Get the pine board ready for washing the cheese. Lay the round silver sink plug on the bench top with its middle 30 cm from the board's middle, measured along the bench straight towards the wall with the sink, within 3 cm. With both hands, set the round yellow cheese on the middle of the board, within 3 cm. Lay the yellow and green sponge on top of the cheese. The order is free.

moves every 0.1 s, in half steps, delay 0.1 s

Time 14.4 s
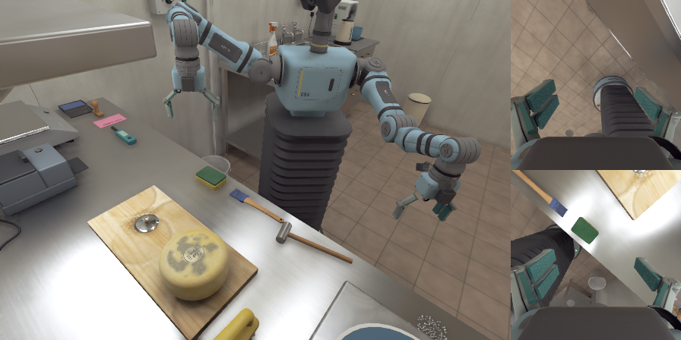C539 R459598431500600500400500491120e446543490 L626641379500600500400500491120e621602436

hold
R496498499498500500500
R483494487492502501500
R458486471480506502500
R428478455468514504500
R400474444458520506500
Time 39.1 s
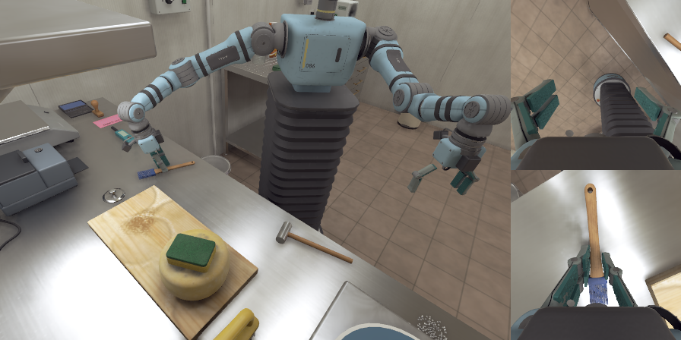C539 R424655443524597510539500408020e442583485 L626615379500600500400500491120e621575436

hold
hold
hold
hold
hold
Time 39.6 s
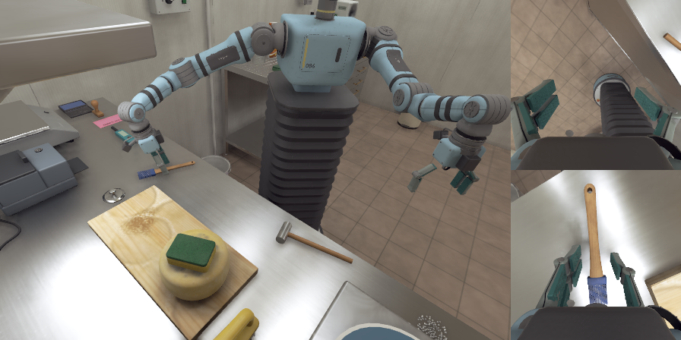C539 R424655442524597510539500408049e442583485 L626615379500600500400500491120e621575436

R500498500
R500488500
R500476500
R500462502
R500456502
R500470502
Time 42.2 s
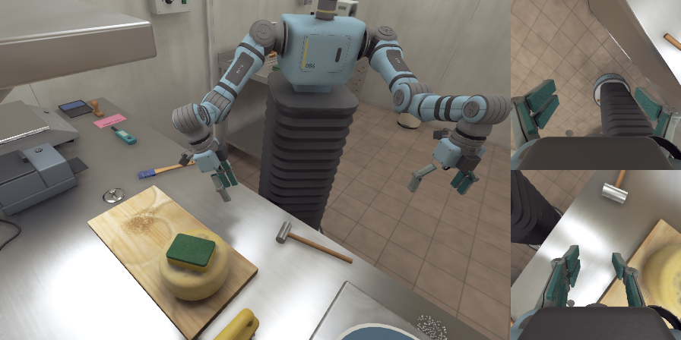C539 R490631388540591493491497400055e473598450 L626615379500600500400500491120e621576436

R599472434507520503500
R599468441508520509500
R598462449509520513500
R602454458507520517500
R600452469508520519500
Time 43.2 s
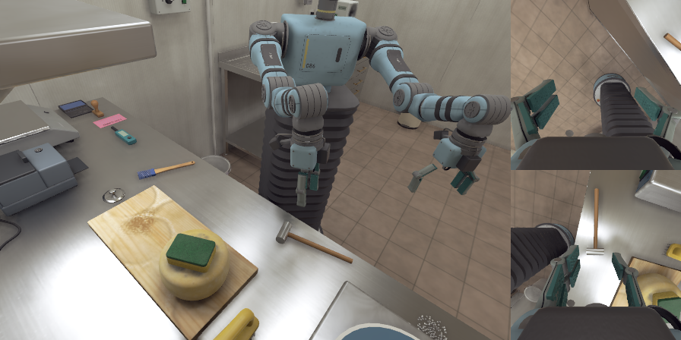C539 R539610369513599496459501409055e521574427 L626615379500600500400500491120e621575436

hold
hold
hold
hold
hold
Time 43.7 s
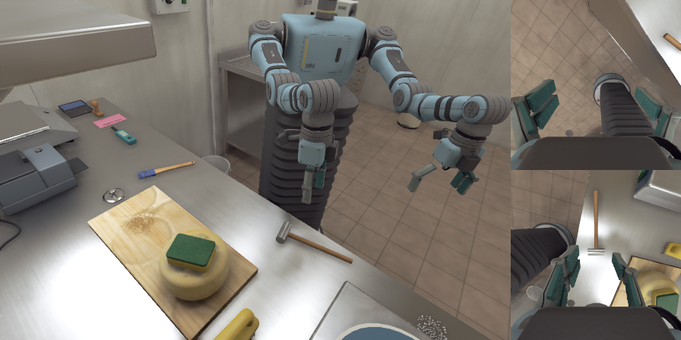C539 R541609369510599496457500410055e524571427 L626615379500600500400500491120e621575436

R500502500 L502502502
R500512500e500512500 L500512502e500512500
R500526500e500526500 L498526500e500528500
R500540500e502542500 L498540500e500542500
R500550500e500550500 L500550498e500548500
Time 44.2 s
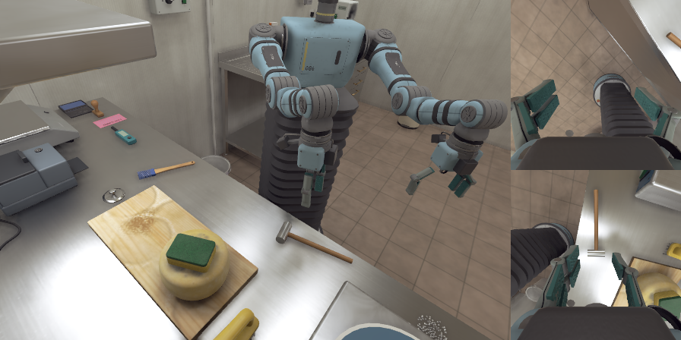C539 R541613369510599495457500410055e524573428 L626619380500600500400500491120e621578437

R500554500e500552502 L502554498e500550500
R500552500e500550502 L500552500e500550502
R500544500e500544500 L500544502e500546500
R500540502e500542500 L500540502e500542500
R498536502e500540500 L500536500e500538500
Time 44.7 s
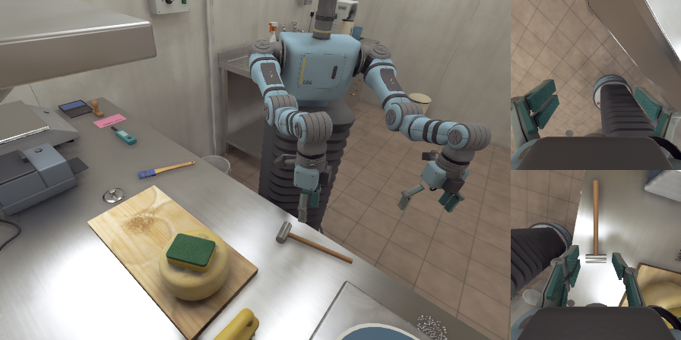C539 R541627369510599496457500410055e524587428 L626633379500600500400500491120e621591437

R500536500e500538500 L500536500e500538500
R500542500e500542500 L500542500e500542500
R500542500e502542500 L500542500e500542500
R500542500e500542500 L500542500e500542500
R500538500e500540500 L500538500e500542500
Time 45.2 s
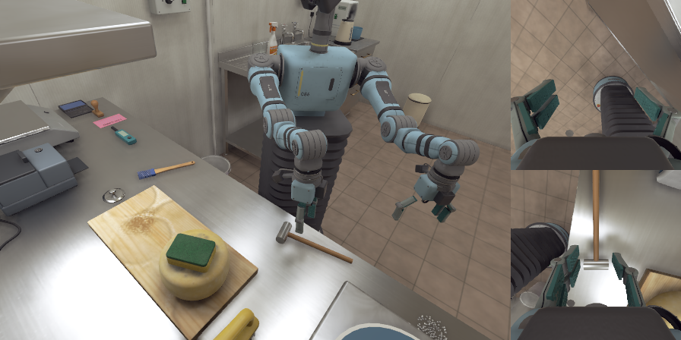C539 R541637369510599496457500410055e524598428 L626642379500600500400500491120e621602437

R500534500e502540500 L498534500e500540498
R500526502e502532498 L498526500e500532498
R500512502 L500512500
hold
hold
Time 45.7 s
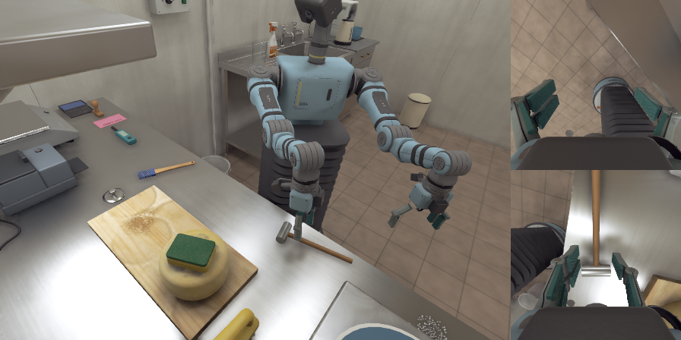C539 R541644369510599495457500410055e524607427 L626650379500600500400500491120e621611436

hold
hold
R498514500
R498528500500498502500
R498536500
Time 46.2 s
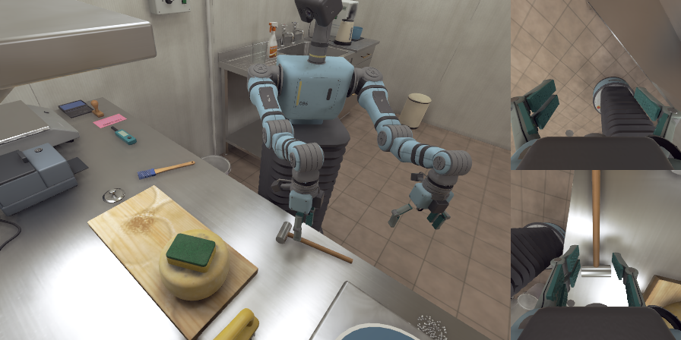C539 R541646369510599496457500410055e524607428 L626650379500600500400500491120e621610436

R500536500
R498534500
R498528500
R498516500
hold
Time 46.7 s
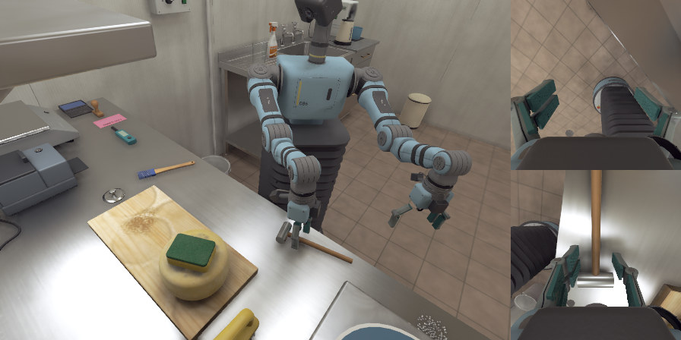C539 R540655369510599496458500409055e524611429 L626650379500600500400500491120e621611436

hold
hold
R500500500500500502460
R500500500500500502460
R502500500498500500460
R502500502500500498462
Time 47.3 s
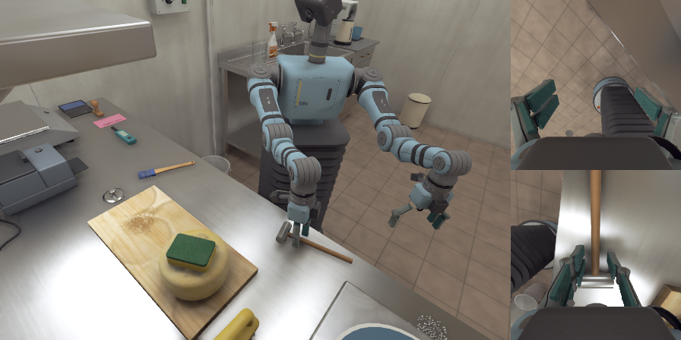C539 R540655369509600496458500409029e524611429 L626650379500600500400500491120e621611436

hold
R500500500500500500500
hold
hold
R493478497500500502500
R483454495499500504500
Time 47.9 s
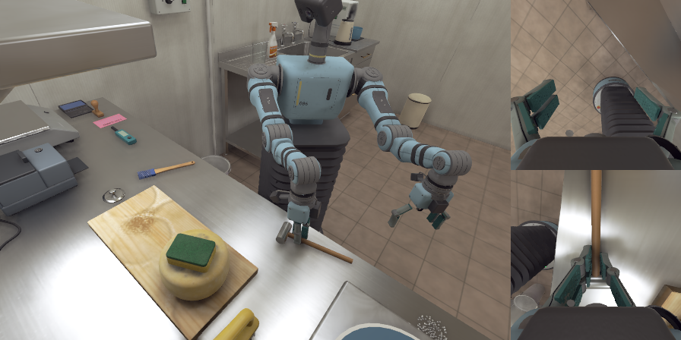C539 R540655369509599496458500409013e524611429 L626650379500600500400500491120e621611436

R455438486498500509500
R426436477497502515500
R406434477497502515500
R399436481496502513500
R393442486498502511500
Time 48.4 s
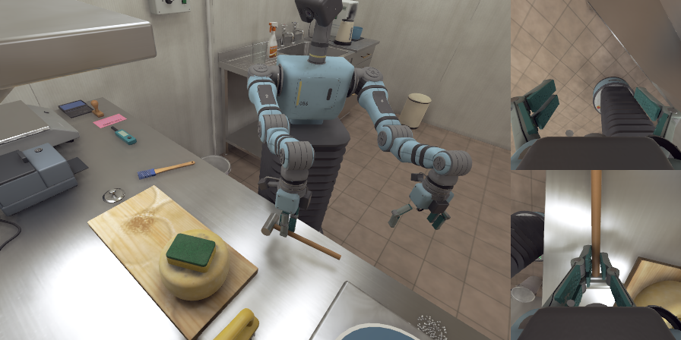C539 R526641365500600494457495410013e519600425 L626650379500600500400500491120e621611436

R390444490498500509500
R390450499
R389456505
R388464511499498496500
R385472516499496492500
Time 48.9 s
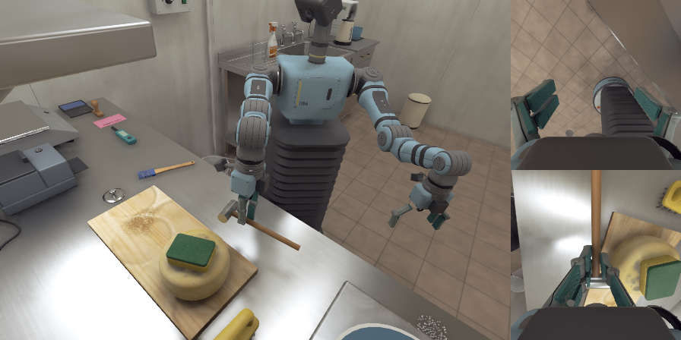C539 R501628363496600493458491410013e504589424 L626650379500600500400500491120e621611436

R384482522498494490500
R387490528496492489500
R391500535493490487500
R388506542491490487500
R393514547492488489500
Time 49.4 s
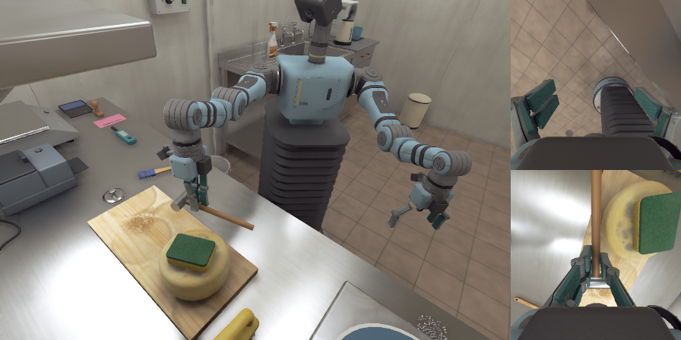C539 R471624368506599490462493408013e483585429 L626650379500600500400500491120e621611436

R398520550490488490500
R401524556488486492500
R402524563489486494500
R407526569489484498500
R412526574490482500500
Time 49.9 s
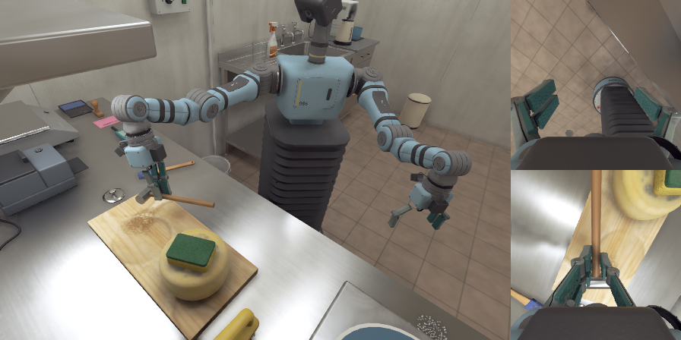C539 R440630383519596481474487404013e463592440 L626650379500600500400500491120e621611436

R417524579490480502500
R422522582491480506500
R425522590494478509500
R430520595496474511500
R435516598500472512500
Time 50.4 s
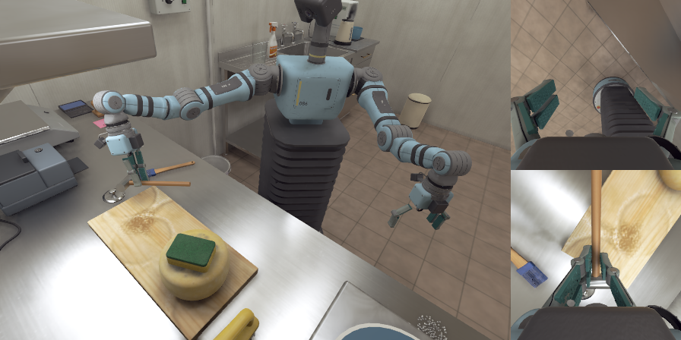C539 R418637404521595476493477403013e448599457 L626650379500600500400500491120e621611436

R440516603505470513500
R447518606511468514500
R451520607517470513500
R453526607521474512500
R456530600524480510500
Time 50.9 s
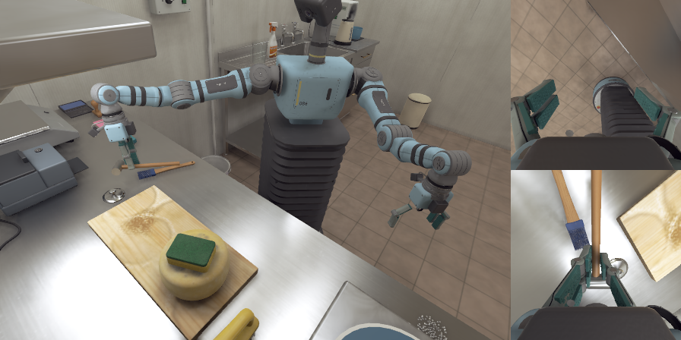C539 R402643431515598486523483404013e439599475 L626650379500600500400500491120e621610436

R463536582522488508500
R473538560518494507500
R488536531
R498528511
R502516502502502502500
